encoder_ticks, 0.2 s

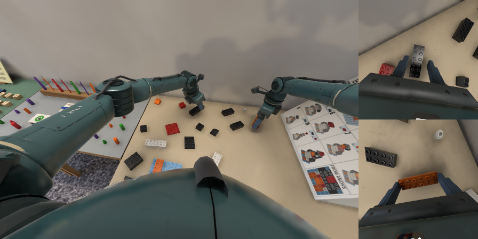R joints 86 28 -122 47 112 -63 -46, 599 -307 44, 0 0 -100, 87 -49 1, 95. L joints 74 3 -93 40 84 -51 -4, 648 6 51, 30 -27 -92, -66 -75 1, 49. Torso joints 395. Base. Head 10 50. Camera 105 13 558, 63 11 -77, 17 -99 0
3027,2363,658,2581,3321,1330,1530,95,2885,2086,993,2508,3005,1462,2005,49,395,0,0,2048,2160,2616

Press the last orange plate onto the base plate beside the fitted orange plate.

3031,2366,657,2594,3318,1332,1539,85,2885,2086,993,2508,3005,1462,2005,49,395,0,0,2048,2160,2616
